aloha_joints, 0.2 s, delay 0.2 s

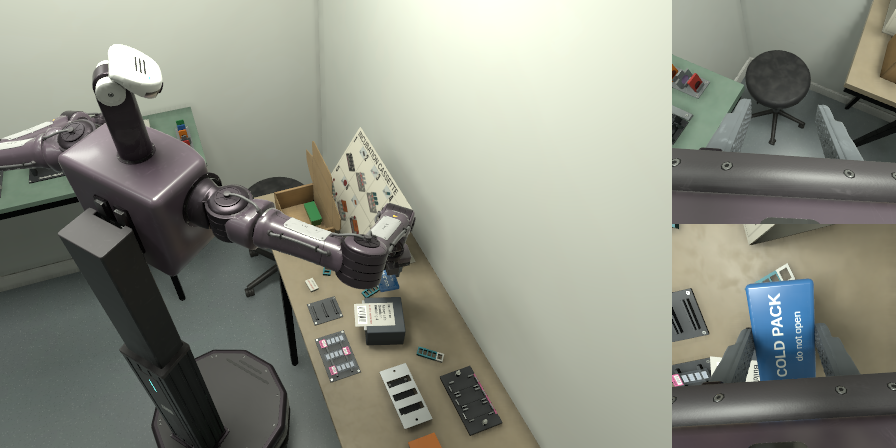R joints 91 87 -119 98 -56 0 -123, 385 -469 998, 10 9 -99, 68 -73 0, 58. L joints 106 124 -124 126 -31 1 -116, 409 399 1124, 72 -26 -64, -34 -94 0, 61. Torso joints 920. Base. Camera -469 -805 2236, 57 34 -75, 51 -86 0
[1.843, 2.167, -2.158, 2.192, -0.543, 0.017, -2.018, 0.56, 1.592, 1.522, -2.073, 1.707, -0.976, 0.007, -2.150, 0.52, 0.920, 0.000, 0.000, 0.000]

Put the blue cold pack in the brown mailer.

[1.845, 2.165, -2.159, 2.190, -0.542, 0.016, -2.017, 0.56, 1.566, 1.594, -2.024, 2.049, -1.028, -0.154, -1.966, 0.47, 0.920, 0.000, 0.000, 0.000]
